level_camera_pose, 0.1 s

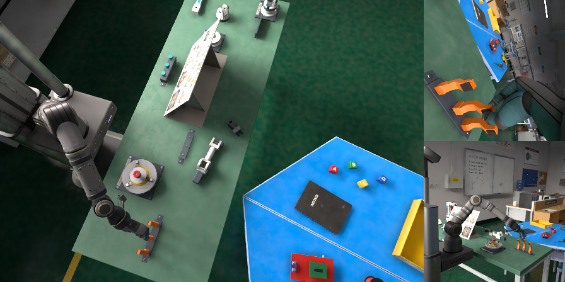R -264 1101 -14, 0 91 -42, 94 -14 -30, 2, tips 13 28 104, 13 48 106, 6 37 58. Base. Camera 1212, 0 95 32, 100 0 0
R434775246500591458594486470002t500500500i500500500m500500500 B500500500

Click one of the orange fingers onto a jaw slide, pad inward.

R434762247500591458594486470000t501507498i501492497m500500497
